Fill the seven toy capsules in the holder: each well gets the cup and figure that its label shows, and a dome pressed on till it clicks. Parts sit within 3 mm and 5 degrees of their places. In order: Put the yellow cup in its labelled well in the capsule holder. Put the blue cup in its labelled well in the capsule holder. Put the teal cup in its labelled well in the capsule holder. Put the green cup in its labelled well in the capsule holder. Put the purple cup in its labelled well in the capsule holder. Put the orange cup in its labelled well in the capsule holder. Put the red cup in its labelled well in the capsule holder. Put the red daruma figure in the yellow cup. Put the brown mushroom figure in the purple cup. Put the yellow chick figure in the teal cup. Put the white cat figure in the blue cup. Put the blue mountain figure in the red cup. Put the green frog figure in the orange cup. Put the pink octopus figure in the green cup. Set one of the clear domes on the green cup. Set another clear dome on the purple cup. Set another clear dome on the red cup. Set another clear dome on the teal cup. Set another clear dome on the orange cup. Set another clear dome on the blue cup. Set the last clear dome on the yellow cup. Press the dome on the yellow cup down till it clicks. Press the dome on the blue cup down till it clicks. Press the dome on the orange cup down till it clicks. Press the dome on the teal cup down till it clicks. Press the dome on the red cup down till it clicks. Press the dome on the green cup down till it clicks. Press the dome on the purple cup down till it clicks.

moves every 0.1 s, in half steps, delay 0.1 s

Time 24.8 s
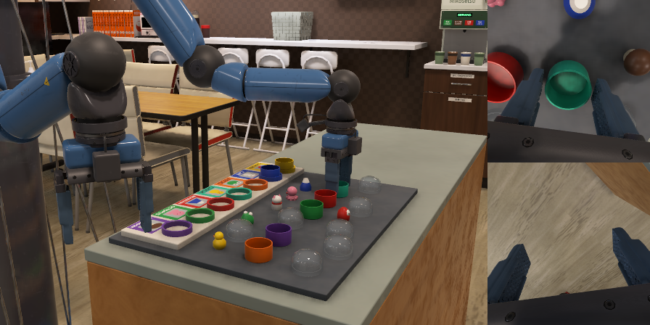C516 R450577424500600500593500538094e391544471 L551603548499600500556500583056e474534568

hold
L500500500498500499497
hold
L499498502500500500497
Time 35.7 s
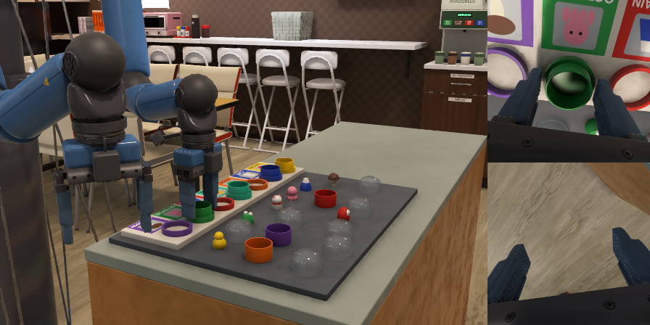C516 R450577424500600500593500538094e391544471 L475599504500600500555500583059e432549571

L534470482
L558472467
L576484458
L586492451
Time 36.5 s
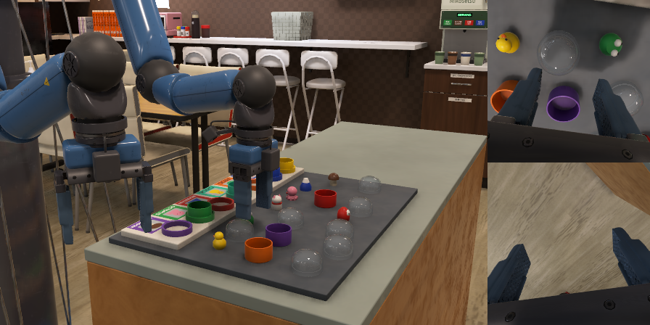C516 R450577424500600500593500538094e391544471 L504594488499600500555501583059e451541550

L555508468
L531506483
hold
L498500499501500498500
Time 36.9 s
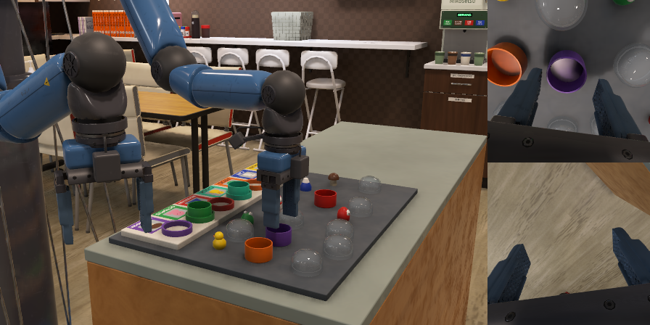C516 R450577424500600500593500538094e391544471 L514596482499600500555500583059e461533542

hold
hold
L498512499
L494526498498500499500
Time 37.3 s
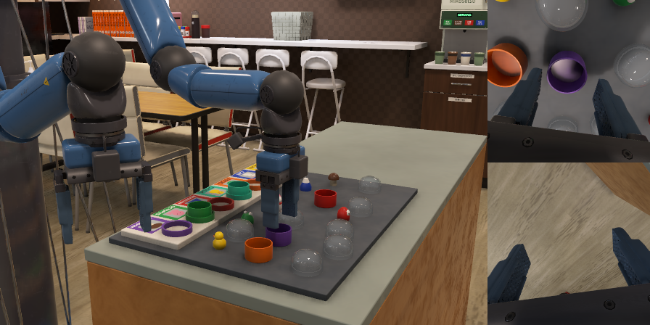C516 R450577424500600500593500538094e391544471 L513596482500600500555500583059e460533542

L494530498
L497526501500500500497
L499516502500500500497
L500506500
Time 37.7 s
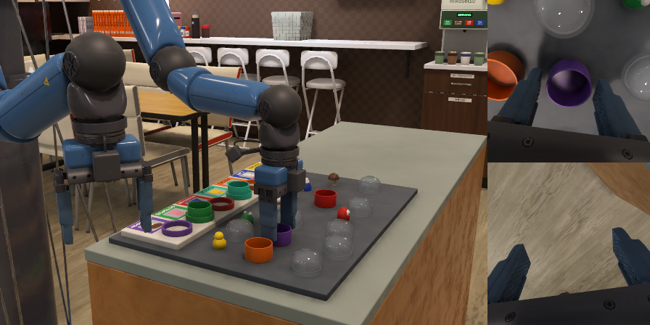C516 R450577424500600500593500538094e391544471 L513602482500600500555500583058e460533542

L500502500500500500497
hold
L500498500500500500497
L500498500
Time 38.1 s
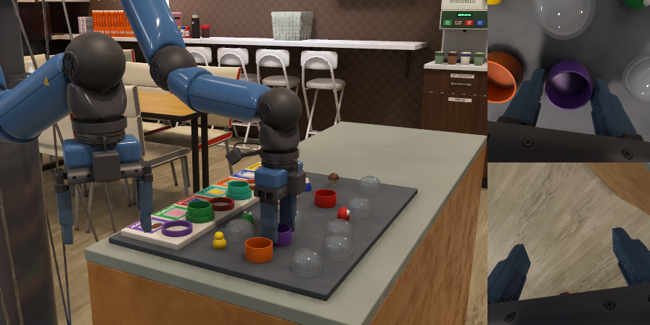C516 R450577424500600500593500538094e391544471 L513603482500600500555500583050e460533542

L500498500500500500497
hold
L500500500500500500497
hold
L500500500500500500497
L500496500500500500497
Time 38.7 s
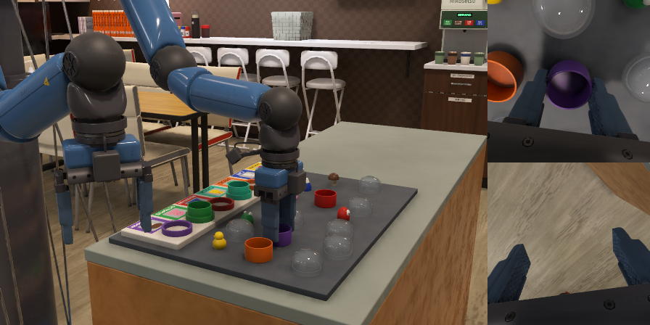C516 R450577424500600500593500538094e391544471 L513603482500600500555500583047e460533541

L499476502500500500497
L493452502500500500497
L467444504500500500497
L436450508500500500497
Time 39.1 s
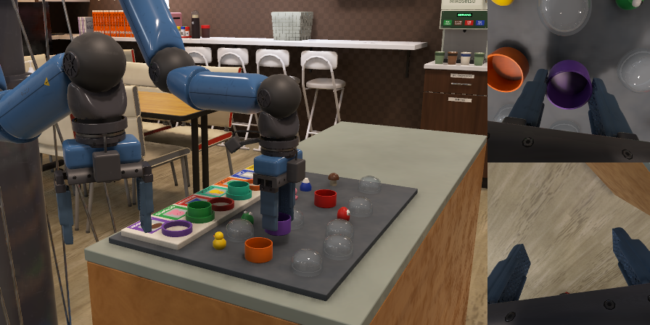C516 R450577424500600500593500538094e391544471 L512595482500600499555500583047e459534542

L412466510500500500497
L401482513500500500497
L396494513502500501497
L399502512501500503497
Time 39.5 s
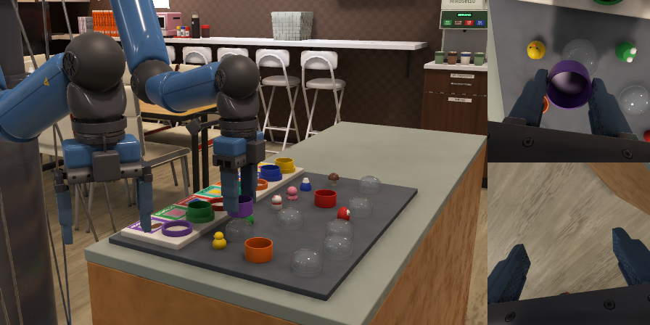C516 R450577424500600500593500538094e391544471 L492589484501600499555500583047e448541549

L399508512499500502497
L403514513500500500497
L421522509500500500497
L445528507499500502497
